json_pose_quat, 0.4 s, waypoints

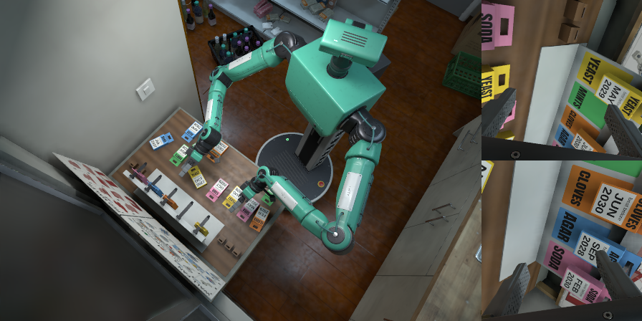R 720 -109 158, 86 17 -48, 30 59 75, 76. L 594 156 157, 76 5 -64, 60 29 74, 102. Base. Camera 745 407 1441, -20 -30 -93, -85 53 1
{"right": {"position": [0.720, -0.109, 0.158], "rotation": [0.419, 0.349, 0.785, 0.292], "gripper": 0.076}, "left": {"position": [0.594, 0.156, 0.157], "rotation": [0.325, 0.531, 0.734, 0.271], "gripper": 0.102}, "base": [0.000, 0.000, 0.000]}

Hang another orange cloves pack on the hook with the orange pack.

{"right": {"position": [0.640, -0.097, 0.156], "rotation": [0.334, 0.222, 0.903, 0.155]}, "left": {"position": [0.514, 0.224, 0.145], "rotation": [0.193, 0.532, 0.819, 0.094]}}
